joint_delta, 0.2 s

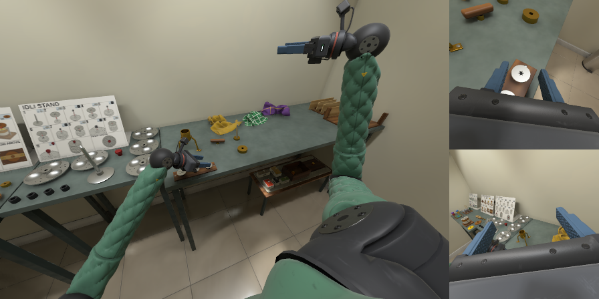R joints 23 54 42 128 -88 77 0, 532 -535 508, 86 50 -7, 50 -86 3, 110. L joints 37 8 -47 112 -124 70 -15, 641 -254 61, 11 -85 -52, -99 -13 0, 55. Torso joints 617. Camera 133 -52 540, 68 -42 -60, -53 -85 0

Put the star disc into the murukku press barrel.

L493494489482491483488500
